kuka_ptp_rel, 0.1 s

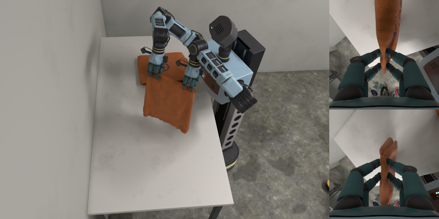R joints 133 27 -92 89 -58 95 29, 436 -50 390, 20 15 -97, -77 -58 -25, 3, tips 18 -11 131, 19 8 131, -19 9 131, -19 -9 131. L joints 144 32 -90 108 -50 108 -65, 322 102 389, 20 15 -97, -77 -58 -24, 2, tips 20 8 131, 19 -10 131, -19 -10 131, -19 10 132. Torso joints 631. Base. Camera 909 906 1492, -30 -53 -79, -89 46 3

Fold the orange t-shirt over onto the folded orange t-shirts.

R: PTP_REL {A1 0.88, A2 0.57, A3 -0.07, A4 1.26, A5 0.83, A6 0.78, A7 2.82}
R: GRIP(0.0)
L: PTP_REL {A1 -0.50, A2 0.49, A3 0.78, A4 -0.01, A5 0.51, A6 0.06, A7 -1.84}
L: GRIP(0.0)
